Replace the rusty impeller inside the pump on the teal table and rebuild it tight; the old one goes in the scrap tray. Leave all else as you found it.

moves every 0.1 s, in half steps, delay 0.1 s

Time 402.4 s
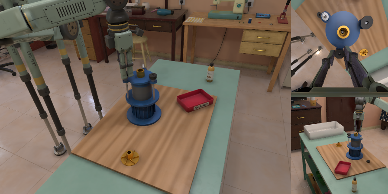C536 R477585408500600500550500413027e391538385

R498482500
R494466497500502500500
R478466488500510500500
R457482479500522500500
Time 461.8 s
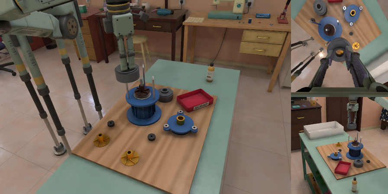C536 R479571390500600501536500407033e390531387

R477602454
R486620471
R492626485e484570489
R495630493
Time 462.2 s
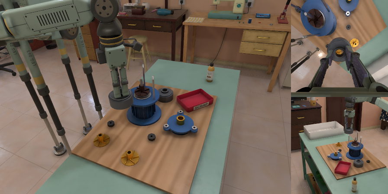C536 R475593381500600500536500407033e385544384

R498630500
R500618500
R500598502
R500572502
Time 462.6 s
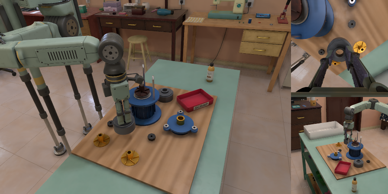C536 R474619380500600500536500407033e384556383

R500546500
R500524500
R500508500
hold
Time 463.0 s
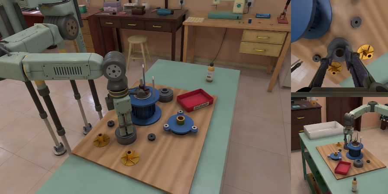C536 R474628380500600500536500407033e384559383

hold
R500502500500500500514
hold
hold
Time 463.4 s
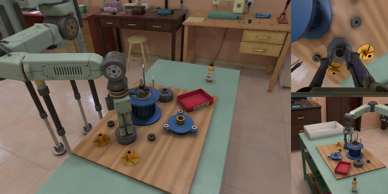C536 R474628381500600500536500407035e384559383

R500500500
hold
hold
R500492500
R500482500
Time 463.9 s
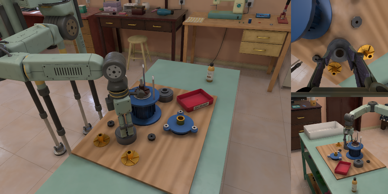C536 R474628381500600500536500407048e384559383

R500460500500500500484
R500436502
R503412505
R506392511
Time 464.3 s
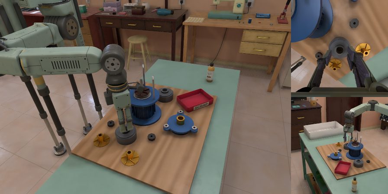C536 R474620381500600500536500407043e384555383

R511382520e512446504
R515382531e519444505
R523392542e530446505
R529408556
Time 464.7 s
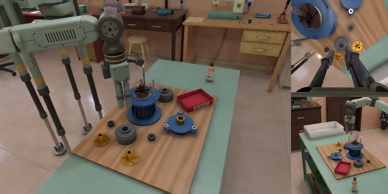C536 R476596385500600500536500407032e386544384

R535432569
R541452582
R543478584
R543502584
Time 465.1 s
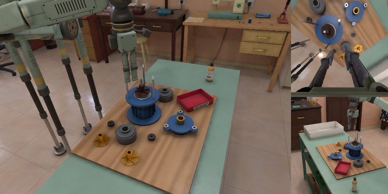C536 R484580401500600500536500407032e398533385

R536536567
R523568544
R511578520
R503568509
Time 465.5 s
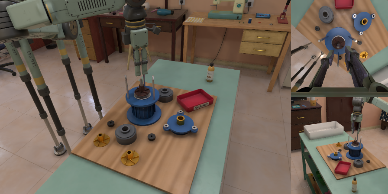C536 R491589413499600500536500407032e406536384

R500544502
R500518500
hold
hold
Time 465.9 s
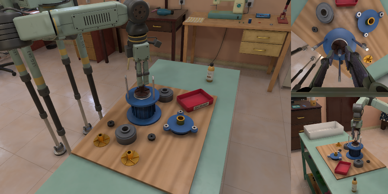C536 R491597413500600500536500407032e406538383

R500520500
R500538500
R500540500
R500528500
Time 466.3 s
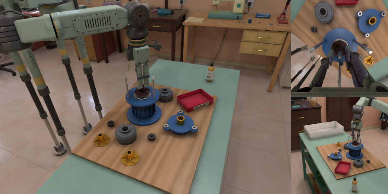C536 R491602413500600500536500407032e406541383

R498516500
hold
R500500500
R500498500500500500468
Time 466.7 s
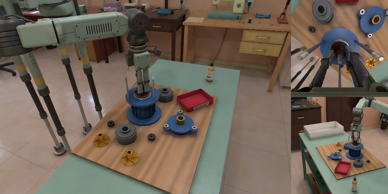C536 R491605413500600500536500407032e406542383

hold
hold
hold
hold
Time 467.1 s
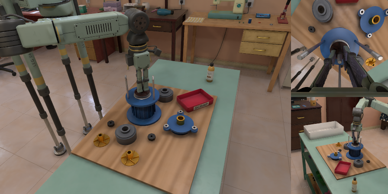C536 R491605413500600500536500407019e406542383

hold
hold
hold
hold
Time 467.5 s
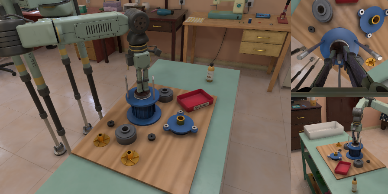C536 R491605413500600500536500407019e406542383

hold
R500486502
R500472502
R500470502
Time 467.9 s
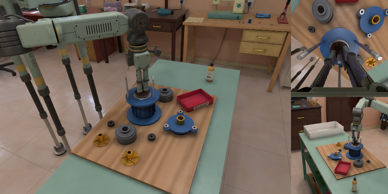C536 R491605413500600500536500407019e406542383

hold
R500480500
hold
R500480500
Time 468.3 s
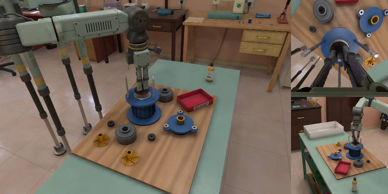C536 R491603413499600500536501407019e406541383

R500472502
R500464502
R500456500
R500440500
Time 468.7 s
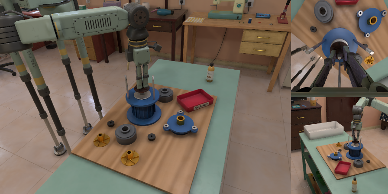C536 R491599413500600500536501407019e406539383

R500438500
R500446502
R500458500
R502462500
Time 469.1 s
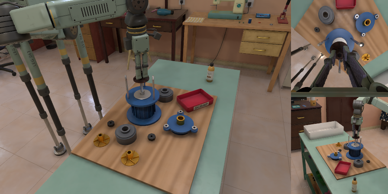C536 R491589414500600500536500407019e406535384

R517450505
R539458510
R574470520
R601484527
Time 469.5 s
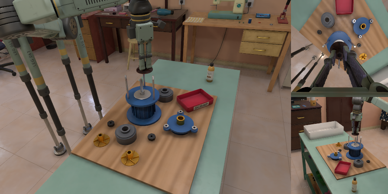C536 R499580415500600501536501407019e414530387

R616494531
R618506532
R618522532
R613534529
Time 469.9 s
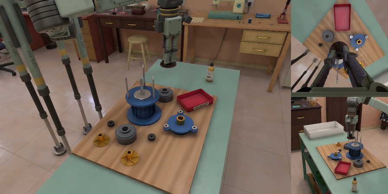C536 R524581422499600501536501407019e439530393

R601548525
R587560523
R572576518
R557586513
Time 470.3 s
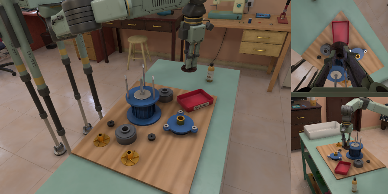C536 R541591427499600501536501407019e453535400

R539596509
R523598506498500498500
R512584502
R504564501
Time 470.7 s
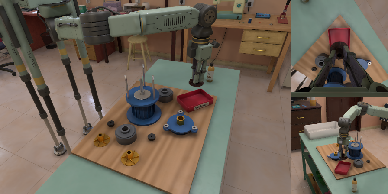C536 R549610429500600500536500407019e462544403

R500530500
hold
hold
hold
hold
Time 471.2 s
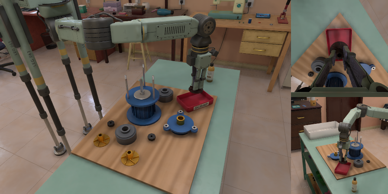C536 R549616429500600500536500407019e462549403

R500524500
R500552500
R500572502
R500570500
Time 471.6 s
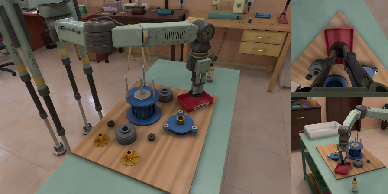C536 R549625429500600500536500407019e463553403

R500554500
R500534500
R498512500
R498502500
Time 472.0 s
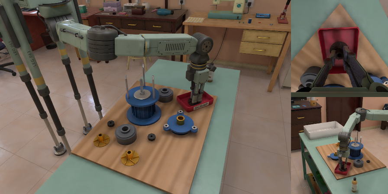C536 R549633429500600500536500407019e464557403

hold
hold
R500502500500500500512
hold
hold
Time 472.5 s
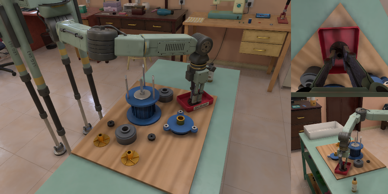C536 R549634429500600500536500407025e463557403

hold
hold
hold
R500494500
R500482500
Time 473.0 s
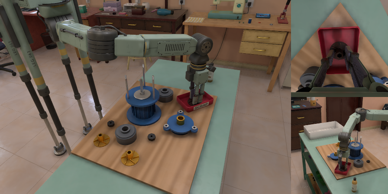C536 R549633429500600500536500407031e463557403

R500460500
R498436498
R490422488500496500500
R476420476500492500500
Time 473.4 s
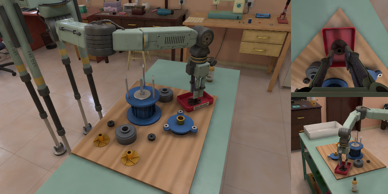C536 R548622428500600500537500407031e462551402

R457430456500490500500
R439444437500490500500e436474459
R428454423502488502500e420480454
R417464413502484502500e409488452
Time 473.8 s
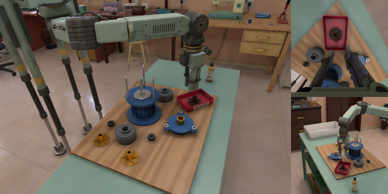C536 R536609416501600500544500410031e448545393

R415478413500482500500e408488458
R414486409500482500500e405492464
R414490409500482502500e408498471
R410494406500482502500
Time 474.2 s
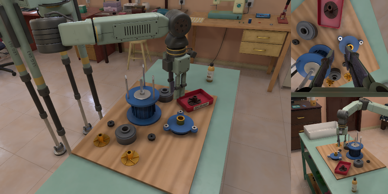C536 R520605399501600500554499416031e433543387

R412498408500482502500
R413504411502482502500
R413508411500484502500
R412514408500484500500
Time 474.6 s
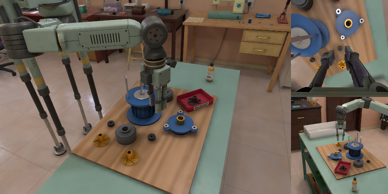C536 R500605378500600500566500425031e409544382

R415522411500484500500
R419536414500486502500
R433552430500488502500
R453566452500490500500
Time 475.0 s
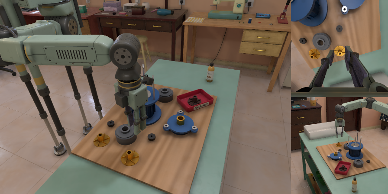C536 R483613361500600501573500432031e395549382

R474568473
R490560488
R498540498498500502500
R500518500
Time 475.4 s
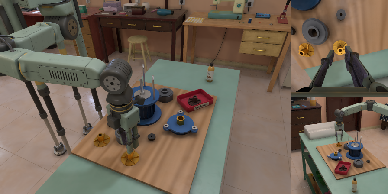C536 R480625357500600500575500434031e393555382

hold
hold
hold
R499512496500462500500
R497526493500430500500
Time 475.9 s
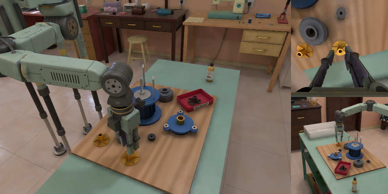C536 R480625357500600500576500436031e393556382

R497534495500446500500
R500534498500478500500
R500528500
R500524500500500500469
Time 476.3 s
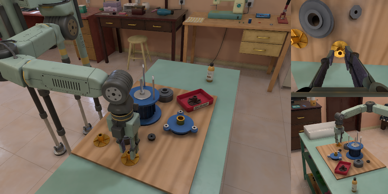C536 R479631356500600500593500462031e393558381

R500514500
hold
hold
hold
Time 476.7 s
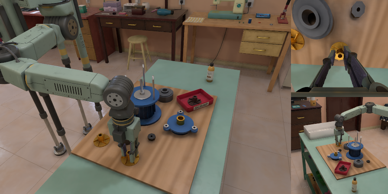C536 R479635356500600500593500463020e393560381

R500500500
hold
hold
R500496500
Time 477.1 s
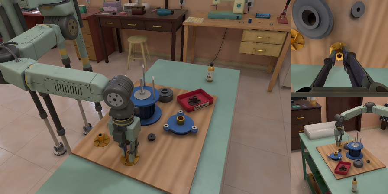C536 R479635356500600500593500462019e393560381

R500480500
R500456500
R501422504500496500500
R502392511500494500500
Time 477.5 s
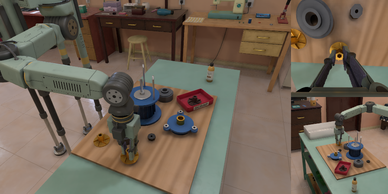C536 R479631356500600500593500463019e393558381

R505374519500492500500
R505370529502492500500
R509376546502490500500
R512384561500490500500
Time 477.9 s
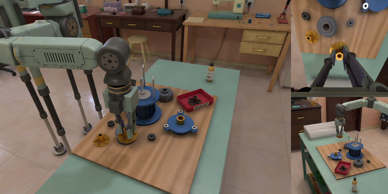C536 R480607360500600500595500467019e392546383

R516406576500490500500
R520420586502490500500
R522442599502490500500
R523458607500492500500
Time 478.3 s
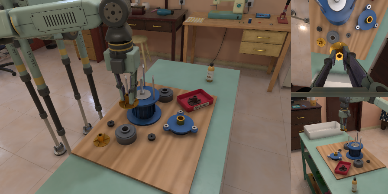C536 R484584377500600500597499475019e394533386

R525474620500492500500
R526488624502490500500
R525508618502492500500
R520524599502494500500
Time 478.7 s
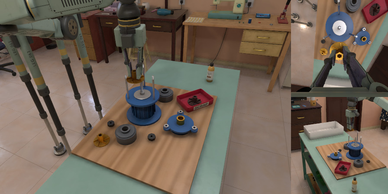C536 R489580402500600499598500482019e401528387

R512538561502496500500
R506544527
R503530507
hold
